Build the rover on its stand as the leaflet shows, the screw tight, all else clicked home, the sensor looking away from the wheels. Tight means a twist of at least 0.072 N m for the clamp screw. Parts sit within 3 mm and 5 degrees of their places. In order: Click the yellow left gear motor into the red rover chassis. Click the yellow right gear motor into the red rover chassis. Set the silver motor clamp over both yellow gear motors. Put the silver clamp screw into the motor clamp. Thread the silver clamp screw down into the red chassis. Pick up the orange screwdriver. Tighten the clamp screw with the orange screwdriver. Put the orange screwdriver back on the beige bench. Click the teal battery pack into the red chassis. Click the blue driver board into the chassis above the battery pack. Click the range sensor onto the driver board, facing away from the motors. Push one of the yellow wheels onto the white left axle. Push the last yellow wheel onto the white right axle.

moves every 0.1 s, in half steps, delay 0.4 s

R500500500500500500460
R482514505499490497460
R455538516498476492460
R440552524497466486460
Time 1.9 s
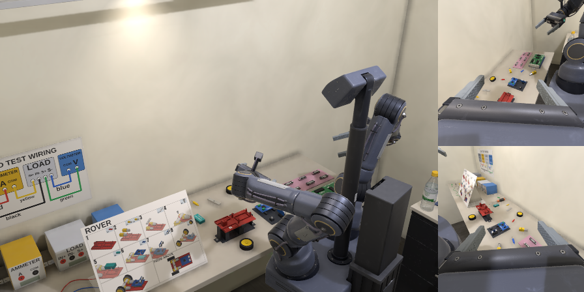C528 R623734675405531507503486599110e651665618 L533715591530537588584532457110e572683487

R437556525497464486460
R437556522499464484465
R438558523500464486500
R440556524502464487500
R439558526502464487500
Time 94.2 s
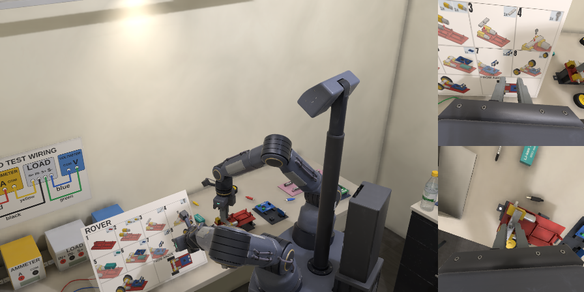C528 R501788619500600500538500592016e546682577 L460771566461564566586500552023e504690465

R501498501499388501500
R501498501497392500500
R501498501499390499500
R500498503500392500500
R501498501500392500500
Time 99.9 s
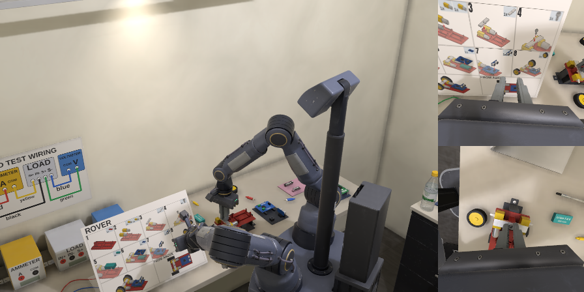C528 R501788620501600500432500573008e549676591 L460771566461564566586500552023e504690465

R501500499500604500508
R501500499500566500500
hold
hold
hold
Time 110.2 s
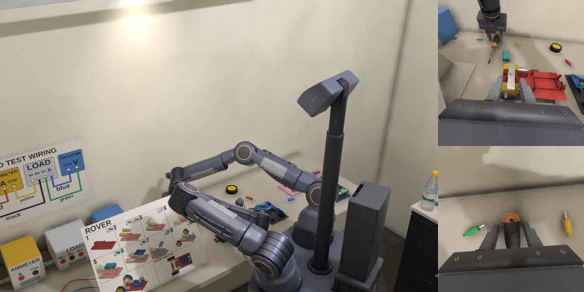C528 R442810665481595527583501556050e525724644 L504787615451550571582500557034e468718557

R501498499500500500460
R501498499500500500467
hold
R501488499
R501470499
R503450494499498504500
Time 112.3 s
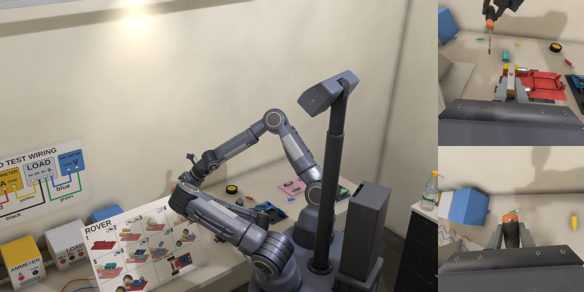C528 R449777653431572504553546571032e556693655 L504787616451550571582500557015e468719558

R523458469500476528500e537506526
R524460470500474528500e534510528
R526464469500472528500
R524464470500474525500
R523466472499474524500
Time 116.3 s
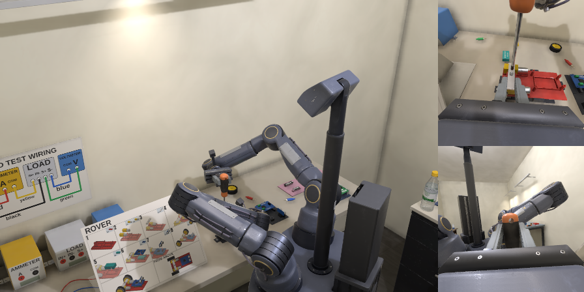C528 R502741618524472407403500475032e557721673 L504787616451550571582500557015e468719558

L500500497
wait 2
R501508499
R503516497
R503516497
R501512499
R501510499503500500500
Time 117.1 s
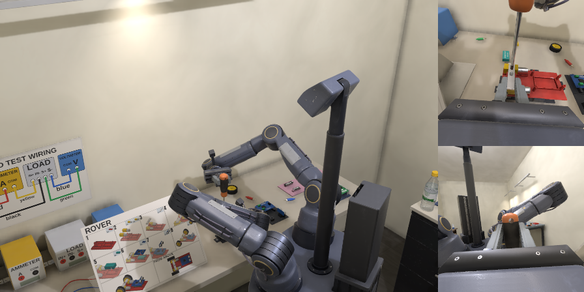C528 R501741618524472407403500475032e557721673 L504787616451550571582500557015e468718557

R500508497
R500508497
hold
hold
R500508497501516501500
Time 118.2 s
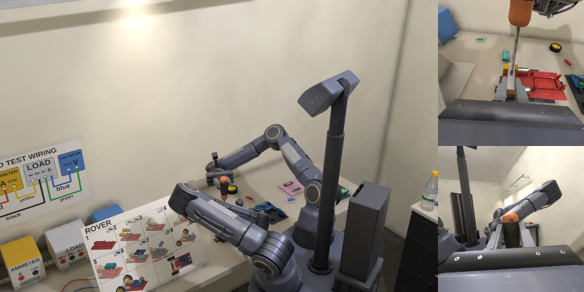C528 R501745618514472405401500486032e560721675 L504787616451550571582500557015e468718557

R500506500504540499500
R499506499503540497500
R497506500503540497500
R497506500503540497500
R499506501504538496500
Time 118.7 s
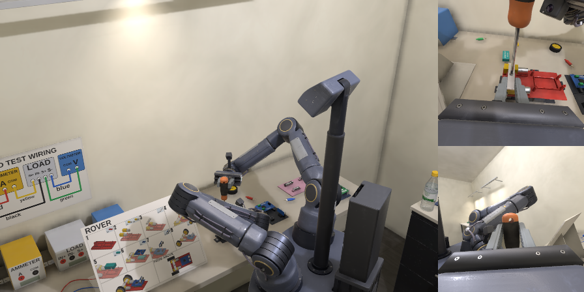C528 R500745618476472407403499525032e578713678 L504787616451550571582500557015e468718557

R500506500504524496500
hold
R501506501501504496500
hold
hold
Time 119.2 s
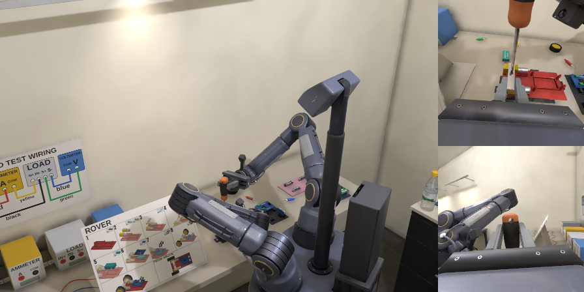C528 R500745618447472420417499556032e588710678 L504787616451550571582500557015e468718557

R500506500504518496500
R500506500503534494500
R500506500501540496500
R499506501501540496500
R499504501501540496500
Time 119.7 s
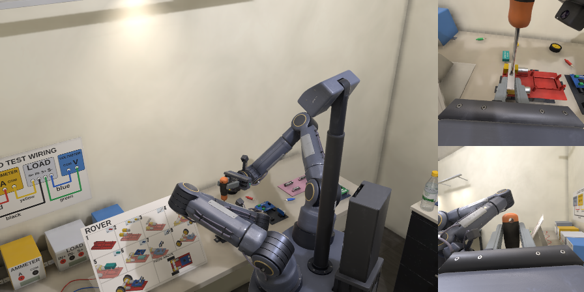C528 R500745618444471422419499558032e590709679 L504787616451550571582500557015e468718557

R499504501501538496500
R501504501501526496500e518512504
hold
hold
hold
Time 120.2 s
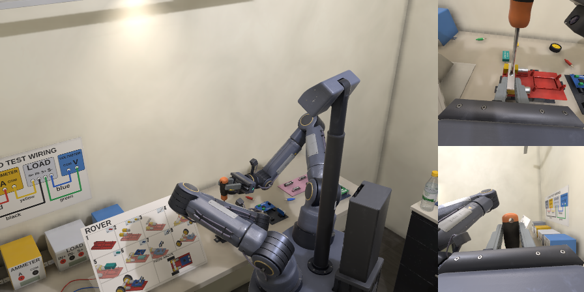C528 R499745618423472443441499580032e596710679 L504787616451550571582500557015e468718557

R500504500501518496500
R500504500499534496500
R501504501499542496500
R501504501499540496500
R501504501499526496500
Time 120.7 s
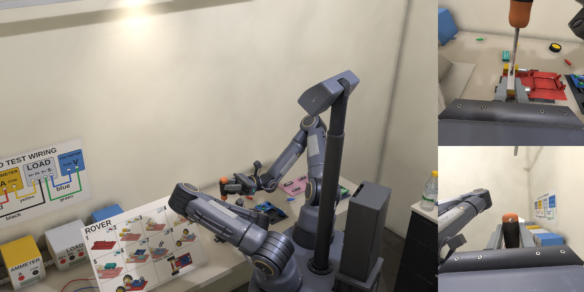C528 R499745619417472452450499587032e599713680 L504787616451550571582500557015e468718557

hold
hold
R501504499
hold
R503502497499498496500
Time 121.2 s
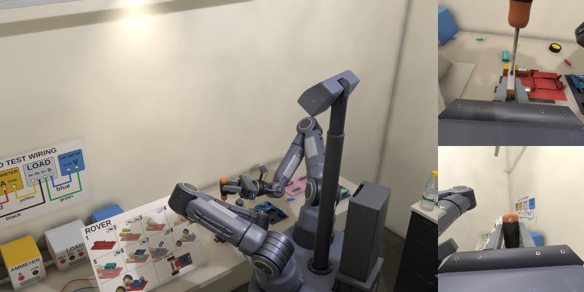C528 R499745619407472476476499597032e595717682 L504787616451550571582500557015e468718557

R503498497499492496500
R503490497 L501500496
R501482496500494497500 L501500496500500500500
R501486496500484500500
R501494496501470501500 L500500497500500500519
R503498497501464501500
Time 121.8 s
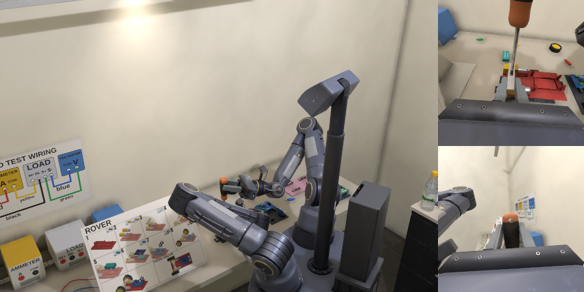C528 R499745619407472474473500596032e596716682 L504787616451550571582500557015e468719557

R503498497500462500500
R501500496500462500500
R503500494500462500500
R503500494500462500500 L501498499
R503498494500462500500
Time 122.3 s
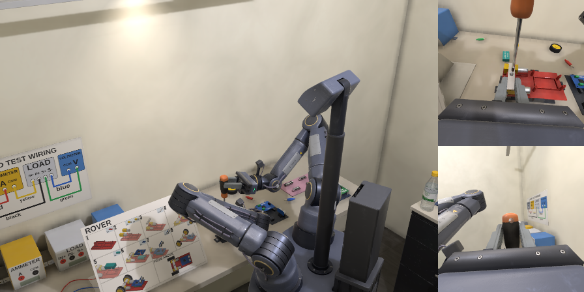C528 R499743619415473454452500588032e601711679 L504787615450550571582500557017e468719557

R503498494500462500500
R504498496500462500500
R504498496500462500500
R501500496500462500500
R501498496500462500500
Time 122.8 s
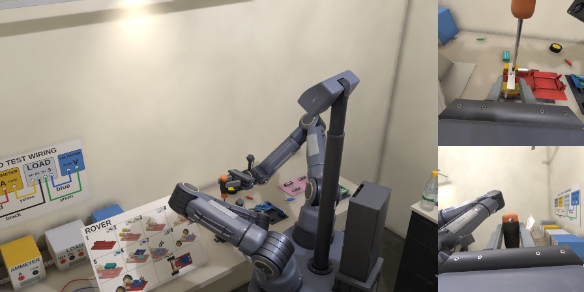C528 R500743618434473430427500568032e596709679 L504787615450550571582500557034e468719557

R503498497500464500500
R504498496501464501500
R504498496501462501500
R503498497500462500500
R503498497500462500500
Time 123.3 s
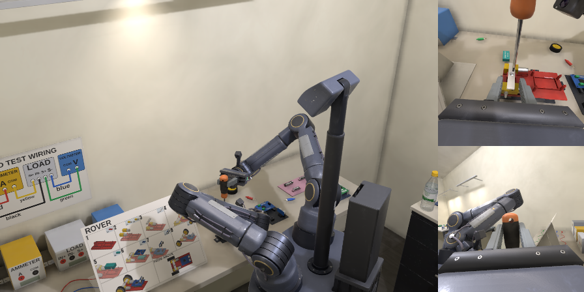C528 R500743618463473411408500539032e584712679 L504787615450550571582500557034e468719557

R503500497500464500500
R503498497499464501500
R503498497499464501500
R503494497500466500500
R503476497499478499500
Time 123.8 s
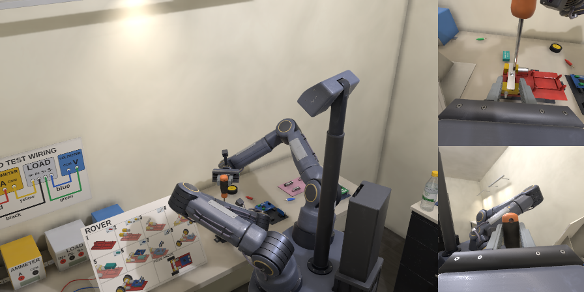C528 R501743618499474403400500501032e568718677 L504787615450550571582500557034e468719557

R500456497499494499500
R490460499500510494500
R477474500503520489500
R475490503504524487500
R476498501504524487500
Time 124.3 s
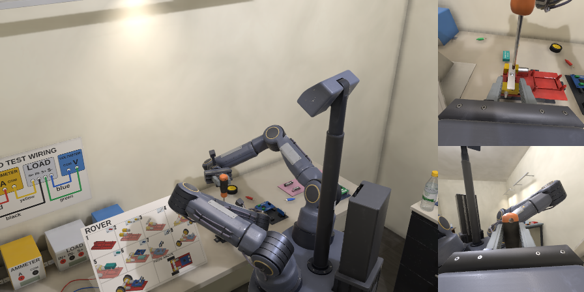C528 R501740618524473407403500475032e558721674 L504787615450550571582500557034e468719557

R475502500504526487500
R473504501504528484500
R470506504506530483500
R467508504506532483500
R466508506506532483500e527484501
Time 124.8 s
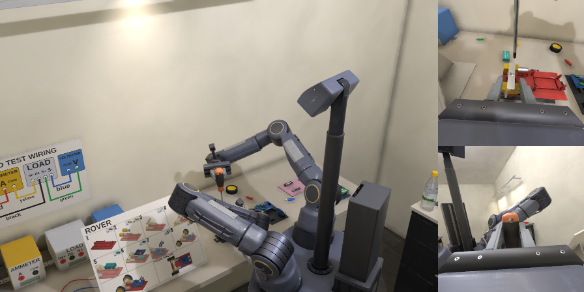C528 R496735619506474404401510491032e563716674 L504787615450550571582500557034e468719557

R469508508506530483500e525484500
R469510508504530482500e523478497
R467512510504532482500
R467514513504532482500
R469514514503532480500
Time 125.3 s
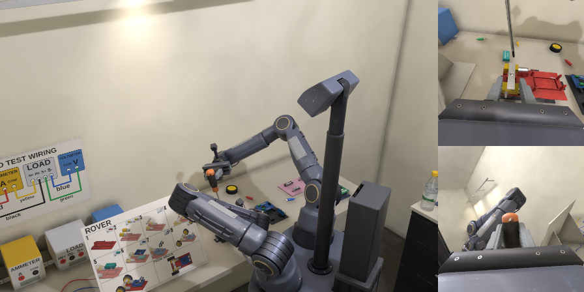C528 R487738620473481406406525521032e571709674 L504787615450550571582500557034e468719557

R470514513503532480500
R470514513503532480500
R470516515503530480500
R472518517501530482500
R472518520501530482500
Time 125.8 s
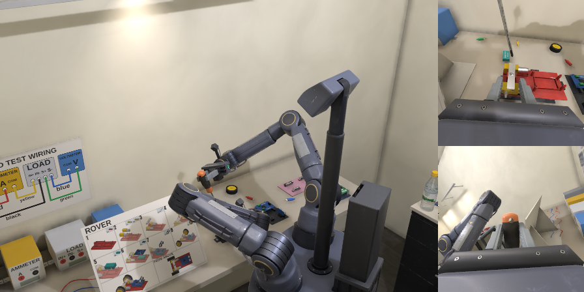C528 R478741624445491417422540548032e576703673 L504787615450550571582500557034e468719557

R473518518501528479500
R474520520500530477500
R473522521500530477500
R472526523501530476500
R473526524501530476500
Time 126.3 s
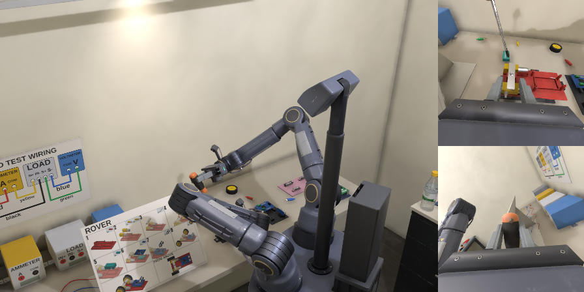C528 R470747629423504436446551567032e578698670 L504787615450550571582500557034e468719557

R476526524500528477500
R479526521500526477500
R479528524500528477500
R479530524500528475500
R479534524499526473500
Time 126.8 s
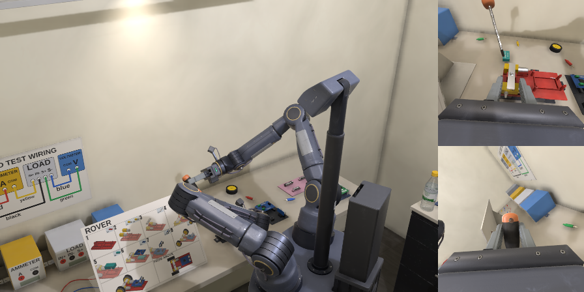C528 R462754636412522459478559578032e577695667 L504787615450550571582500557034e468719557

R479534524500526472500
R480536525500526472500
R480536525501524473500
R483538525501522473500
R483538525500522472500
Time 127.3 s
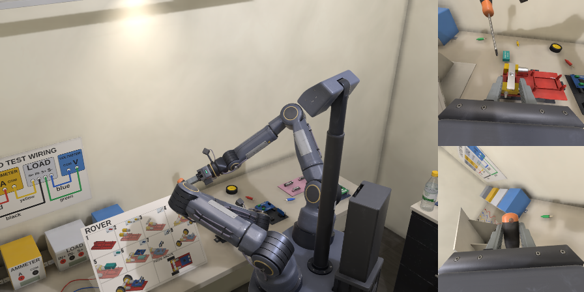C528 R456762643412543481512560579032e570691662 L504787615450550571582500557034e468719557

R483540525501522470500
R483542525503520469500
R483544525504520467500
R484544524504518467500
R484544524504516467500
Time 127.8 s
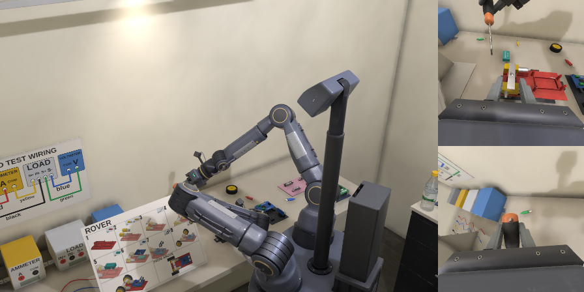C528 R451772649422562497540554574032e560688654 L504787615450550571582500557034e468719557

R487544524506516469500
R487544524507516467500
R489546525510516467500
R490544527510514467500
R491546523510512470500
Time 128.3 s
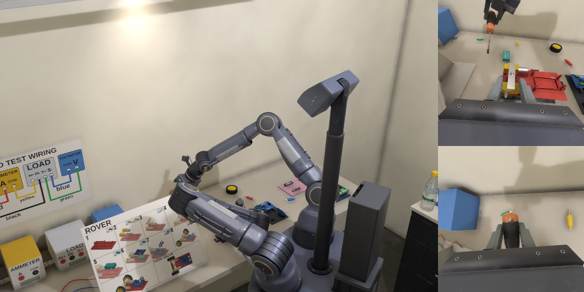C528 R446784656445582511566535567032e546696650 L504787615450550571582500557034e468719557

R494552517507510476500
R496558513506508483500
R499546507
R501528501
R503518500500500500500
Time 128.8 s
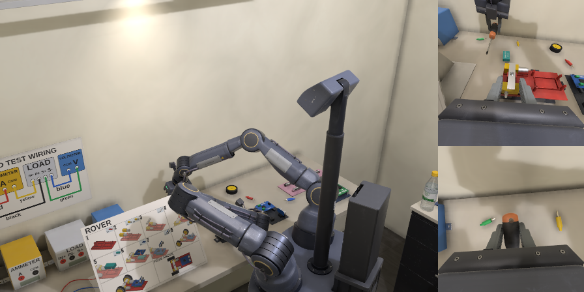C528 R442797663473593524581508558032e530711644 L504787615450550571582500557034e468719558

R503518497500500500518
R501512499
hold
hold
hold
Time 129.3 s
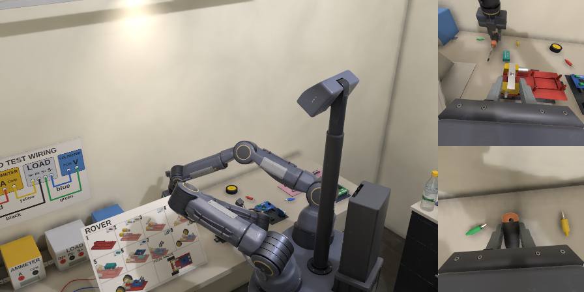C528 R442809665482595527583500555032e524722641 L504787615450550571582500557034e468719558

hold
hold
hold
hold
hold
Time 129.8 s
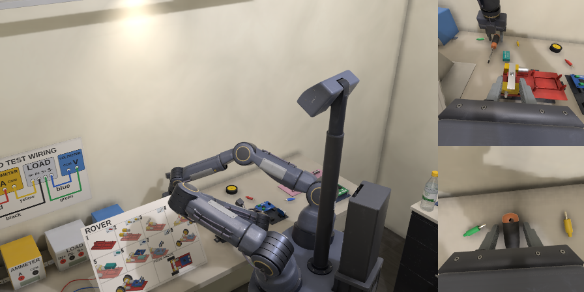C528 R442810665481595527583501556050e524722641 L504787615450550571582500557034e468719557

R504498499
hold
R503498500
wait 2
R501480499 L501480499
R504460499 L501460499500502500500
R517448492501500501500 L504442499500506500500
R531450483506498503500 L504432499497510500500e502436434
R554464472508496506500 L504438501496518499500
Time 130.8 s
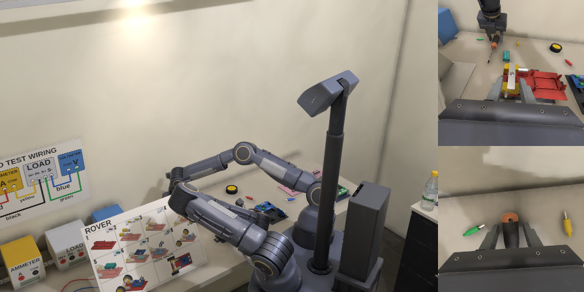C528 R442810665482595527583500555050e524722641 L504787615451550571582500557034e468719557

R575482462510496507500e541410479 L506456503494528497500
R585490458513494507500e540414466 L508480503493532499500
R588490455513494507500e537420458 L508500500494534500500
R586492456513494507500e533430451 L508528500493532499500
R581494459510496507500 L508544500493530499500
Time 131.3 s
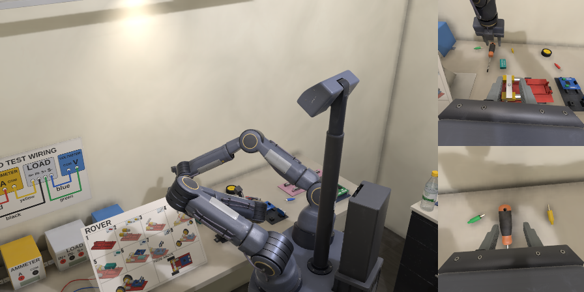C528 R450799661478593531582501557050e530708641 L504773616458552575588501548034e469704544

R552498473507498504500 L507534501496520499500
R521498490
hold
hold
hold
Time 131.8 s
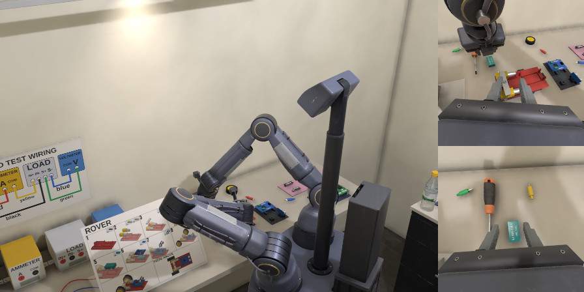C528 R472797650469587539579500561050e541686628 L506778616482557580598502521034e465705527

hold
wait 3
R499528504500498500500
R496556507500496500500
R497558506
R500540500 L503498500
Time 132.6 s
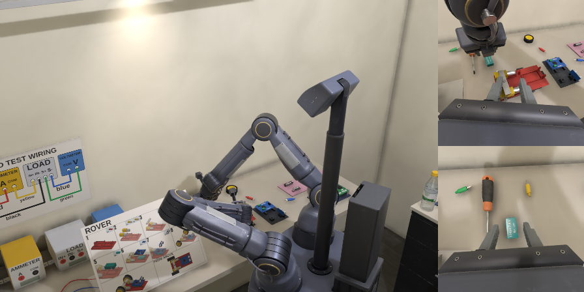C528 R473797650470587540579500561050e541686627 L506778616482558580598502520034e465705527

R504520499 L504498499
hold
hold
hold
R500498500500500500460
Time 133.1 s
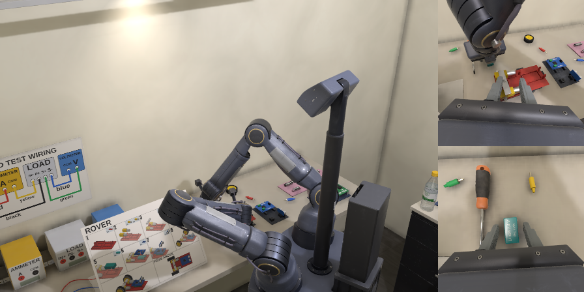C528 R472808651469587539578500562050e534692626 L506778616482558580598502520034e465705527

R500498500500500500460
R501500499500500500460
R503500500500500500460
R503498500500500500467
hold
R501488499
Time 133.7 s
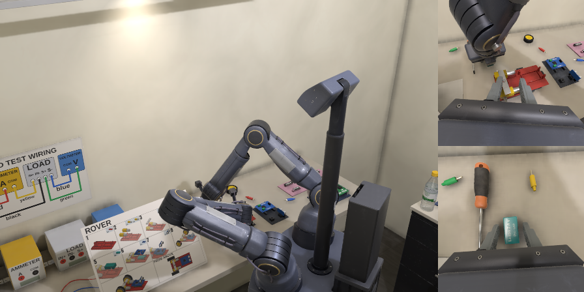C528 R472808651469587539578500562033e534693626 L507778616482558580598502520034e465705527

R501472499
R500456503500494500500
R497448508500484500500
R494446514499474501500
R493450516499466501500
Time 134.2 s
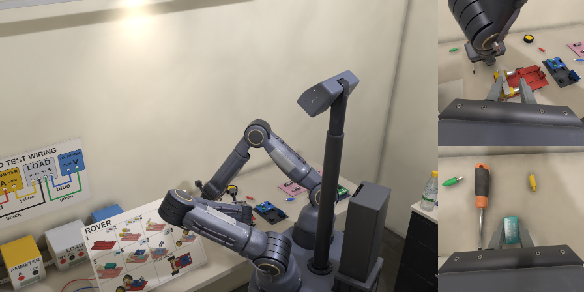C528 R472806650469587539578500562028e535691627 L506778616482558580598502520034e465705527

R497454514501462501500
R503458511501462501500
R508462506500460500500
R516466501500462500500
R521470496500462500500
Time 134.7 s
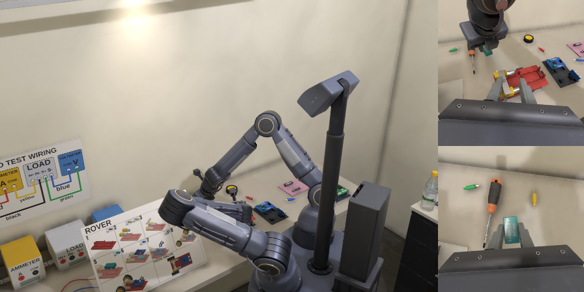C528 R470793654460587530561500579028e547685637 L507778616482558580598502520034e465705527

R525474492500462500500
R533476490500462500500
R537480486500462500500
R544482482500460500500
R548486477500460500500
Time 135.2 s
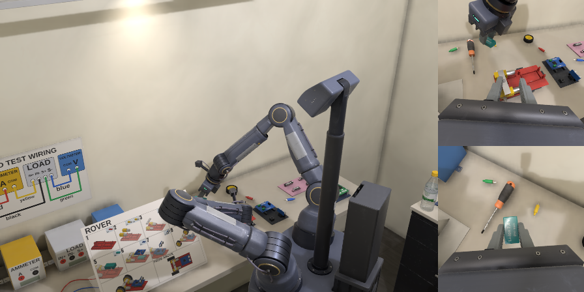C528 R474785654452587515529500596028e562683649 L507778616482558580598502520034e465705527

R554490475500460500500
R561492470500460500500
R568496466500462500500
R572498462500462500500
R579502458499460499500
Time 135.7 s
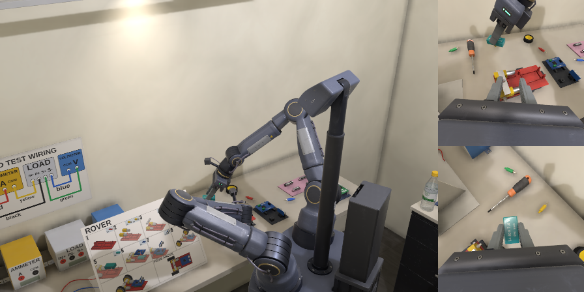C528 R486781649450587497494500600028e579685659 L507778616482558580598502520034e465705527

R584506456499460499500
R582512455500464500500
R579518455500468500500
R559528466500476500500
R533538482499486499500
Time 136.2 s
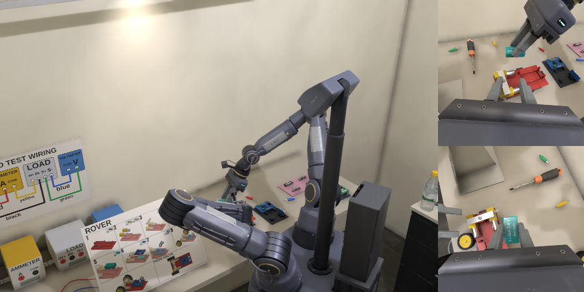C528 R504780640454587482463500593028e594687663 L507778616482558580598502520034e465705527

R513534493
R503516497
hold
hold
R501498499
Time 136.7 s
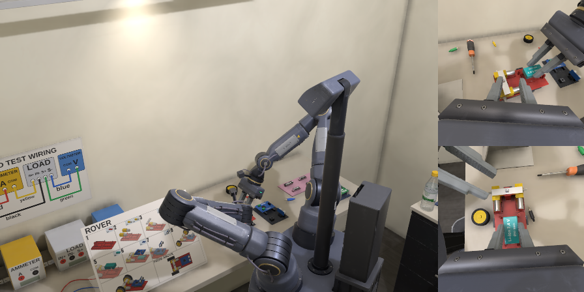C528 R518788632459587471443500582028e603692667 L507778616482558580598502520034e465705527

R501500499508500500500
R503504500523498500500
R504504499524498501500e461446452
R503504497514498500500
R503504497
R504504496500500500500
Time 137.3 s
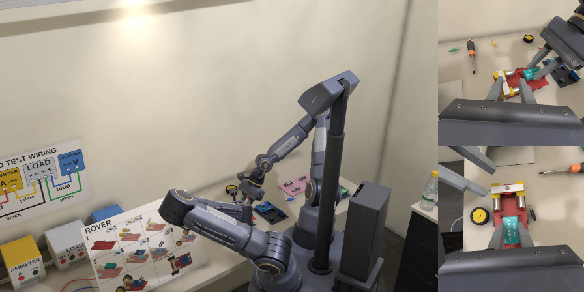C528 R519789632459587473443499582028e602690666 L507778616482558580598502520034e465705527

R504502496494502497500
R501500499487502490500
R499500499484500490500
R494500494490500496500
R494502494496500501500
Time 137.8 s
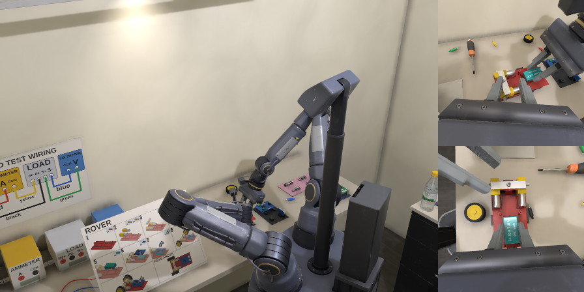C528 R519791632459590483443490581028e596684660 L507778616482558580598502520034e465705527

R497502497497500506500
R500504497494500508500
R501504499493500510500
R501504499496500507500
hold
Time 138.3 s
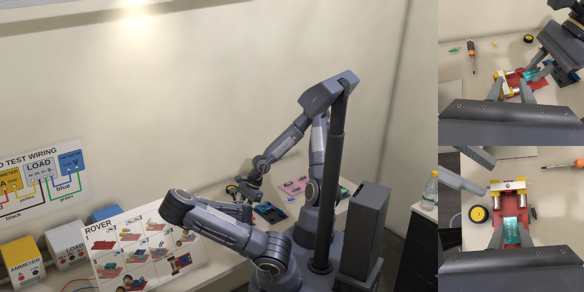C528 R519791632463590475443500582028e598689666 L507778616482558580598502520034e465705527

hold
hold
R501498499500500500510
R501498499500500500508
hold
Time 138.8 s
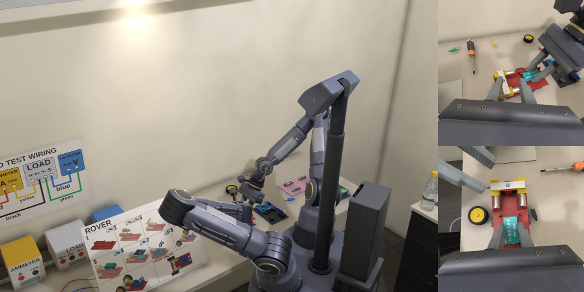C528 R519792632459587472443500582028e600692668 L507778616482558580598502520034e465705527

R501498499
hold
hold
hold
hold
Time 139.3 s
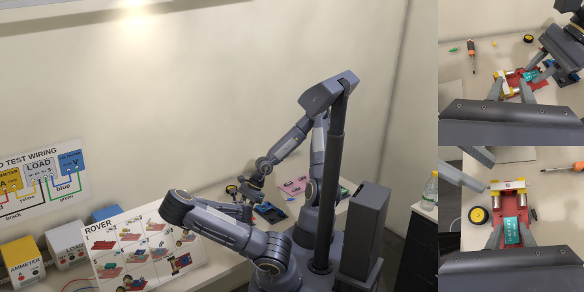C528 R519792632459587472443500582036e600692668 L507778616482558580598502520034e465705527

R501478499
R504458501499500501533
R516456516497500503500
R527472533496500507500
R542496554493500513500
R556518568489500517500
R561528572486502517500
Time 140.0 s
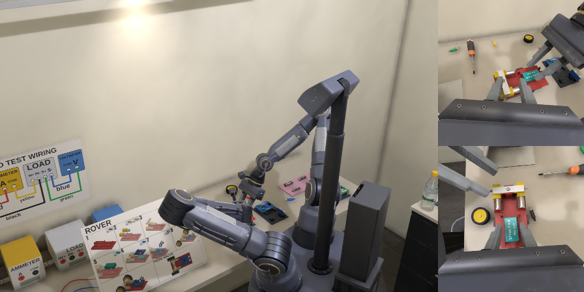C528 R519787633458586471443500582036e604690666 L507778616482558580598502520034e465705527

R563530575489502517500e619616503
R562530574490500516500e605612492
R563530575489502517500e588602480
R561528572489502517500
R558528569490502516500
